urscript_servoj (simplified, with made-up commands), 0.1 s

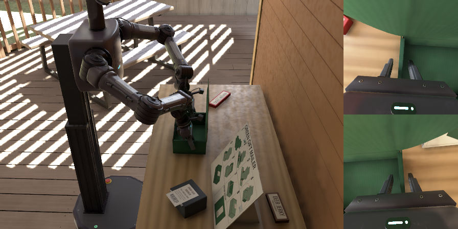R joints 69 36 -100 98 -61 -38 147, 492 -141 859, 33 -7 -94, -4 -100 6, 40. L joints 74 30 -106 94 -59 -34 147, 503 107 859, 33 4 -94, -5 -100 -6, 40. Torso joints 819. Base. Camera 466 -1479 1950, -5 83 -56, 100 4 -2
right: servoj([1.2123, 0.6320, -1.7446, 1.7029, -1.0703, -0.6643, 2.5614])
right: rq_move(163)
left: servoj([1.2996, 0.5170, -1.8465, 1.6406, -1.0319, -0.5858, 2.5583])
left: rq_move(162)
set_torso([0.819])
set_base([0.000, 0.000, 0.0000])

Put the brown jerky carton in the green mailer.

right: servoj([1.2880, 0.7312, -1.6838, 1.8475, -1.1645, -0.6056, 2.6297])
right: rq_move(75)
left: servoj([1.3665, 0.5961, -1.8097, 1.7637, -1.0666, -0.5457, 2.5615])
left: rq_move(69)
set_torso([0.820])
